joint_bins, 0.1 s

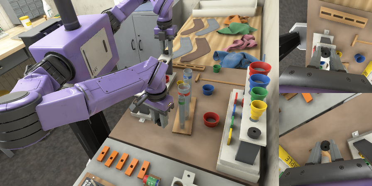R joints 118 52 61 120 -52 -91 22, 431 -184 83, 1 0 -100, -92 39 -1, 27. L joints 127 62 66 130 -38 -105 -1, 375 202 153, 0 0 -100, 99 -14 0, 27. Torso joints 720. Base. Camera 579 -599 583, -35 70 -63, 93 32 -16

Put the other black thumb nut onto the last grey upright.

137 124 133 132 140 123 137 58 128 128 128 128 128 128 128 57 128 128 128 128
